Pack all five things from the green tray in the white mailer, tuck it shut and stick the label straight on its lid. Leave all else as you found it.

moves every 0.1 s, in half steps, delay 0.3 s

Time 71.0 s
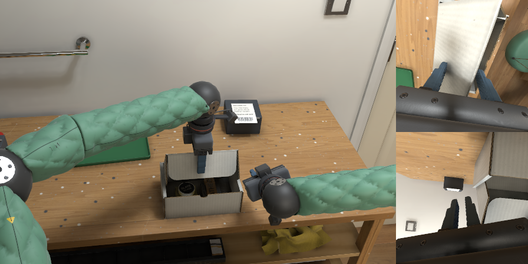C538 R544705471489546588410532471020e664636390 L504702474499600508514508401059e415633381

R502508602502478458500e465526539 L498526484513500502500
R501510604502478458500e456522541 L500524486509500501500
R498510600502478458500e452526543 L499520487504498501500
R496516603501478455500 L501518488500498500500
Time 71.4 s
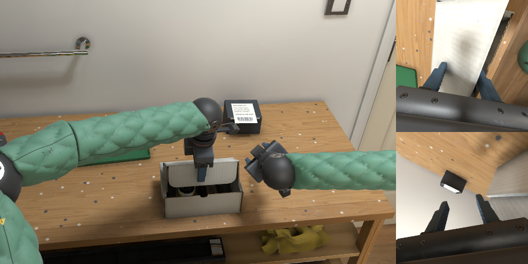C538 R546707496490550586435562456055e660641396 L504708471497597522513522403059e411631377

R496516603502476453500e442528548 L499514490494500498500
R493516601502476453500e436530549 L499514490489500498500
R495518598501476452500e439542548 L499512487487500498500
R493516594501476452500e431536546 L500512486482500498508
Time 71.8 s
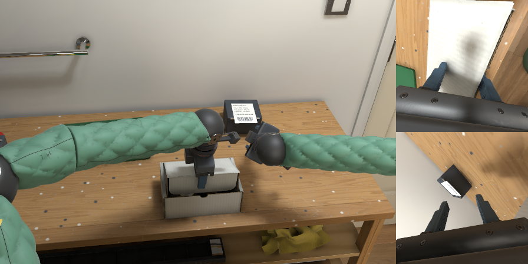C538 R546710515492552585461577449055e653643401 L504711469496597525514525404060e410630377

R495514576502482465500 L499512483481500497500
R494504556503490481500 L501512481481500497510
R497502529 L499514483481500497500
R499496509501500498500 L501512488483500496500e513524523
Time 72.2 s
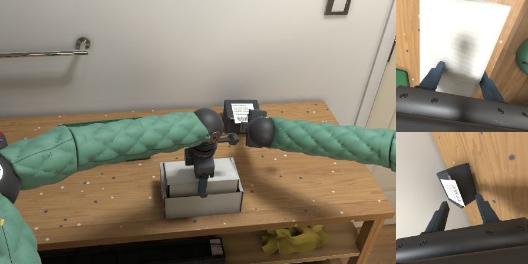C538 R545715538495554584499584446055e640649410 L505713467498599515514515402070e411633378

L500512493489500498500e513522521
L499510494493498500500
L499510494
L499508497496500499500
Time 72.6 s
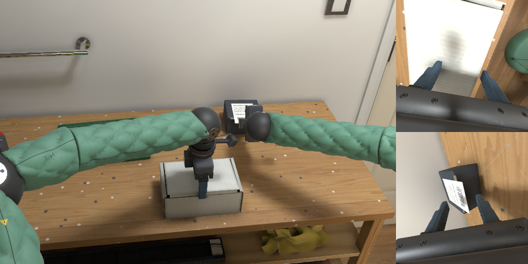C538 R545715542496554584503584446055e637650412 L505716466500600505514505401078e411636380

L499508497
hold
hold
hold
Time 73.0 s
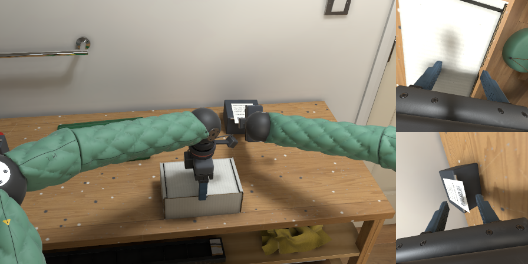C538 R545715542496554584503584446055e637650412 L505717466500600503514503401078e411637381

hold
R497498505498500499500 L499492497
R495500511 L498476499
R495500518 L496450499e508494503
R497498522 L489432502500500500460e507486497
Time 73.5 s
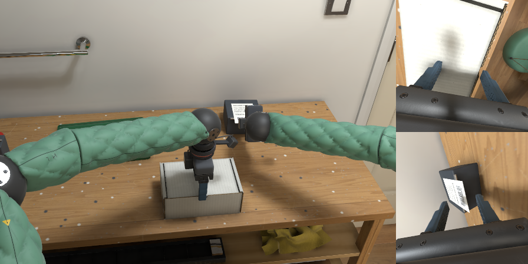C538 R545715542496554584503584446055e637650412 L505717465499600503514503401078e411637381

R497496519 L468438515500500500460e499496497
R498496513500500500460 L447456529498500499460e492512502
R497498508500500500460 L428470543498500499460e487522506
R499496502500500500460 L425480544500500500477e487524508
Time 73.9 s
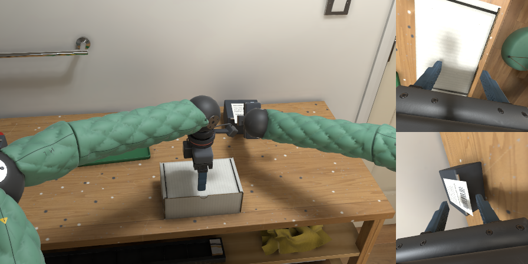C538 R544716547496554584503584446055e633651414 L502706467499600502514502401072e411633379

R498496499500500500473 L441488535e493524510
L458490523e499520512
L478494512e504516512
hold
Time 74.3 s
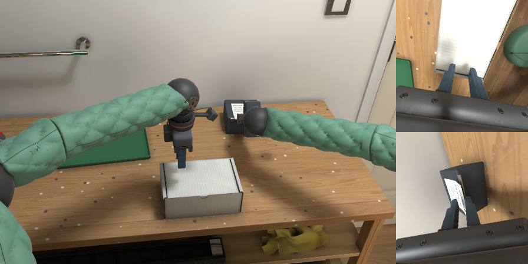C538 R544716548496555584503584445015e633651414 L490702475500600501514501401028e408635378

hold
hold
hold
hold
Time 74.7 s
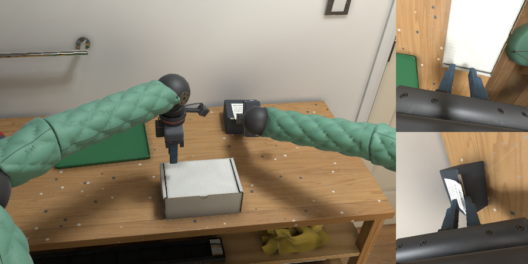C538 R544716548496555584503584445003e633651414 L486701478500600502514502401028e406635377

hold
hold
R501490498
R501480498
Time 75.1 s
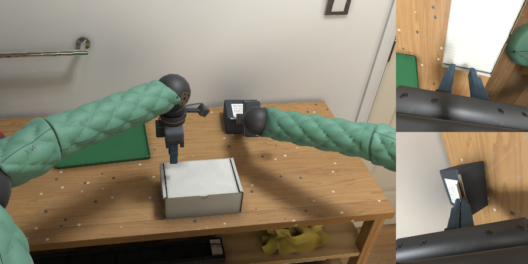C538 R544716548496555584503584445000e633651414 L486701478500600502514502401028e406635377

R499466497
R499456497
R499440494e484486499
R499428487e486478496
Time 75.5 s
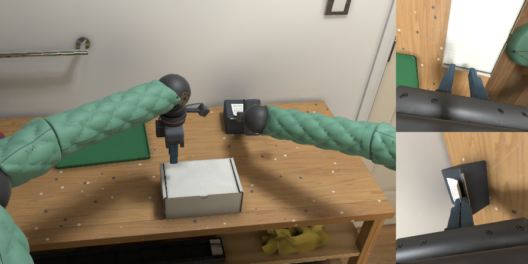C538 R544713548496555584503584445000e633650413 L486701478500600502514502401028e406635377

R493430467500498500500e497476491
R487446443e506478487
R481470417500498500500e516480484
R474486399500496500500e521484483
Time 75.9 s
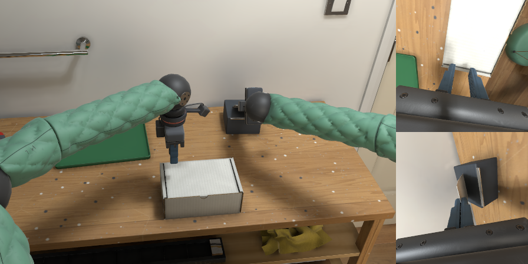C538 R543700545495555584503584445000e634643410 L486701478500600502514502401028e406636377

R472492387e523486484
R470490386500496500500e520486484
R469492388500496500500e514484486
R469494388500496500500e509486487
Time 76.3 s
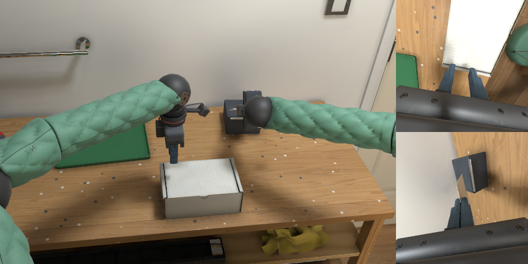C538 R539696526494555584504584446000e641637404 L486701478500600502514502401028e406636377

R470492386e509486487
R472490387500496500500e506486487
R464492392e496484492
R453494394498496499500e481484499
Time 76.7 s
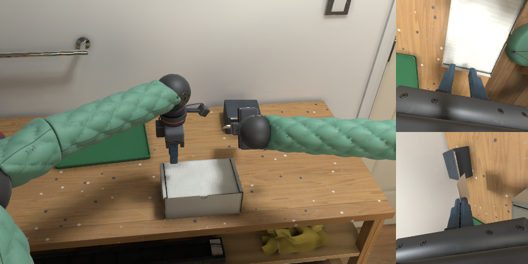C538 R533695506492554584506584446000e645633400 L486701478500600502514502401028e406636378

R433500412e455486513
R415504429500498500500e430486526
R402514442500498500500e412492535
R405522451e411500537
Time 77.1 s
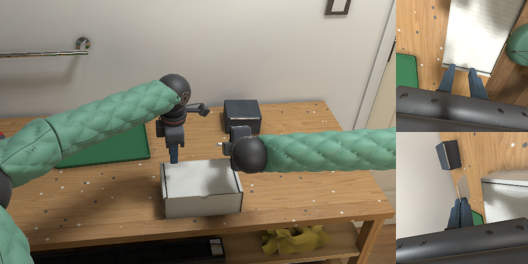C538 R525694484490554583507584446000e646628396 L486701478500600502514502401028e406636378

R441538458e438514531
R481550463e471526526 L502496497
R504554469e491532525 L514500497
R507548476e494530523 L528506502
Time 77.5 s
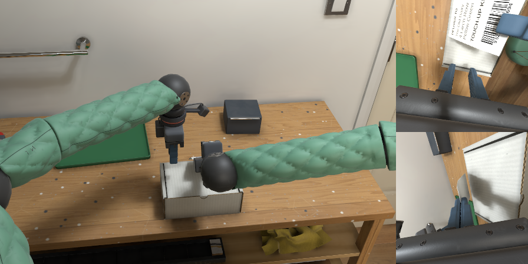C538 R506699472489554583508584446000e628625402 L486702478500600502514502401028e407636378

R504540483e494526520 L543514504
R504530491e492524516 L554520505
R502520494e493518514 L562522505
R502512494 L560522504
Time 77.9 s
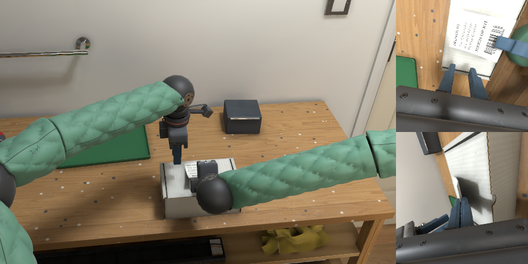C538 R506710467489554583508584446000e627629405 L490703478500600502514502401028e410636380

R501504496 L551516503
L533512501
L517504499
hold
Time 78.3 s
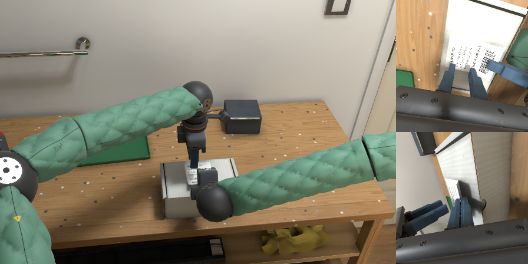C538 R506713466489554583508584446000e627630406 L501708480500600502514502401028e416637384

hold
hold
L500506500
L500518500e512520515
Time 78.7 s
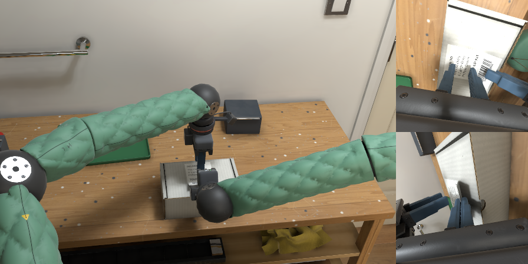C538 R506713466489554583508584446000e627630406 L504709480500600502514502401028e419639386

L498532499498500499500e511524517
L499536497
L499534497
L501528498
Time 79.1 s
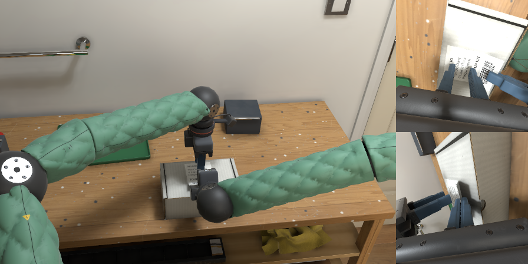C538 R507714466489554583508584446000e627631406 L505712480500600502514502401028e419639387

L499528497
L499532497
L499534497
hold
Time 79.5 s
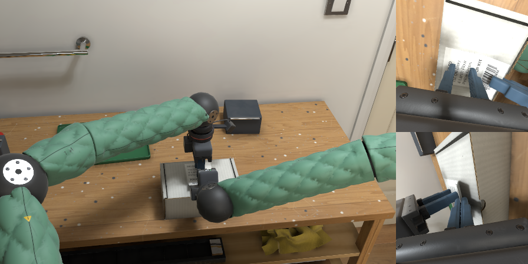C538 R507714466489555583508584446000e627631406 L504716480500600501514501401028e419642388

hold
R499494497500500500512
R499490497
R501486488
